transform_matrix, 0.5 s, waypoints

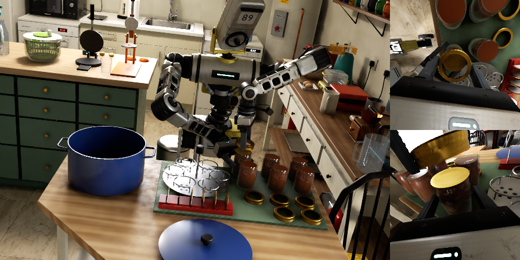R 358 93 59, 79 57 -21, 59 -81 0, 82. L 357 93 146, 4 12 -99, 95 -31 0, 72. Base. Camera 1859 -167 817, -92 4 -39, -1 99 12
right matrix: 0.169 0.588 0.791 0.358 0.126 -0.809 0.574 0.093 0.978 0.003 -0.210 0.059; gripper: 0.082
left matrix: 0.307 0.951 0.038 0.357 0.944 -0.309 0.116 0.093 0.122 0.000 -0.993 0.146; gripper: 0.072
base: 0.000 0.000 0.000

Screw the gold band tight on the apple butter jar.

left matrix: 0.296 0.951 0.087 0.357 0.913 -0.309 0.265 0.093 0.279 0.001 -0.960 0.125; gripper: 0.063
